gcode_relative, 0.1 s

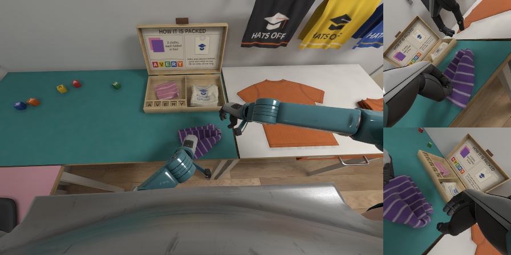R 432 -170 883, 0 0 -100, 91 42 0, 31, tips 15 24 124, 21 70 125, 4 70 125. L 332 -13 824, 10 -2 -99, -98 20 -10, 0, tips 15 -46 121, 20 -54 124, 4 -52 124. Base. Head -3 61. Camera 110 -3 1420, 49 -2 -87, -4 -100 0

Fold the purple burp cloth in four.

T1 G91 G1 X0.0 Y0.0 Z0.0 A0.0 B0.0 C0.0 S31.4
T2 M100 (thumb) -1.0 8.9 3.0
T2 M100 (index) 1.1 -5.7 2.3
T2 M100 (middle) -0.1 -4.0 1.5
